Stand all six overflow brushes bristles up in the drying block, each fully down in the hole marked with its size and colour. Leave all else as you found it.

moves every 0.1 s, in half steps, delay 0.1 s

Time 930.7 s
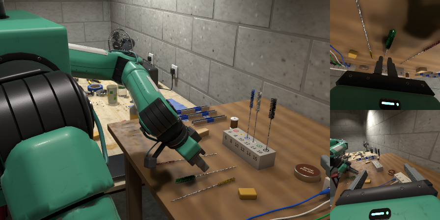C522 R585568367502507600599486499110e508611283 L527615429556578528456499590014e466566501

L502526503
L499522503
L498518501
L497512499
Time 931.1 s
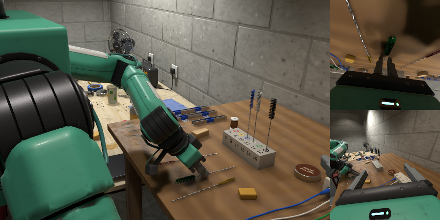C522 R585568367502507600599486499110e508611283 L527620429556578528456499590014e465569501

L497506499
L497506499500500500500
hold
hold
L497506499498500501487
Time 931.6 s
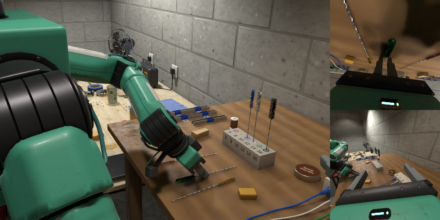C522 R585568367502507600599486499110e508611284 L527620429557577528456500590014e465569501

hold
hold
hold
L498504501
L498492501
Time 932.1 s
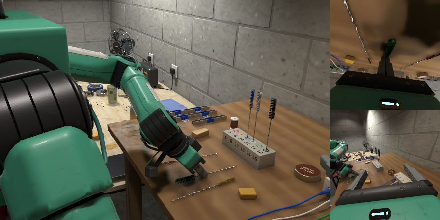C522 R585568367502507600599486499110e508611284 L527620429557577528456500590002e465569501

L498476501
L502442503
L505416504502500499500e513448506
L515396510505504501500
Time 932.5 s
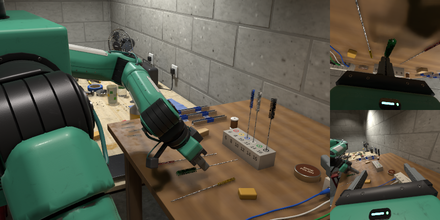C522 R585568367502507600599486499110e508611283 L528610429557578528456500590002e466563502

L526388512512514505500
L533402513526530512500
L533422513540546520500
L531444509547554523500
